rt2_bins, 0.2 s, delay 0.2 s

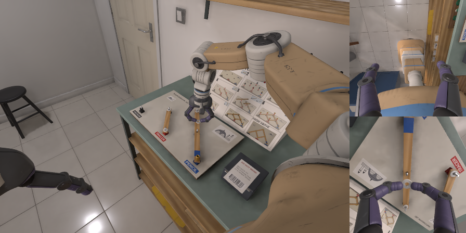R 436 -491 106, 0 0 -100, 71 70 0, 14, tips 0 -17 130, 0 14 131. L 283 48 351, -1 0 -100, 0 -100 0, 126, tips 0 75 146, 0 -74 147. Base. Head -40 42. Camera 81 -57 640, 57 -48 -67, -64 -77 0

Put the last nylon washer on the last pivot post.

0 128 129 124 128 128 128 255 128 128 128 128 128 128 128 128 128 128 128 128 0 128 128 128 128 128 128 128 128 128 128 128
